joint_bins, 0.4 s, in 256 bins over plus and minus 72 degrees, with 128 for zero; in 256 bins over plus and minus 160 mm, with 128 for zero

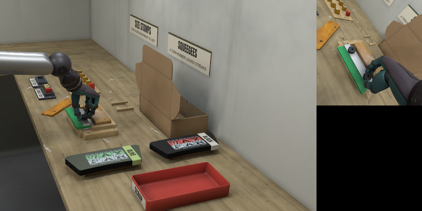R joints 60 73 80 85 -55 49 -30, 617 -69 64, -1 -2 -100, 70 71 -2, 21, tips 15 27 124, 24 63 125, 6 64 125, -10 40 60, -21 40 55. Torso joints 605. Base. Camera 676 -1388 631, 14 92 -37, 99 -14 4

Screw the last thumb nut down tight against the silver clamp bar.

107 90 87 144 107 98 225 16 128 128 128 128 128 128 128 128 128 128 129 126 128 128 126 128 128 128 128
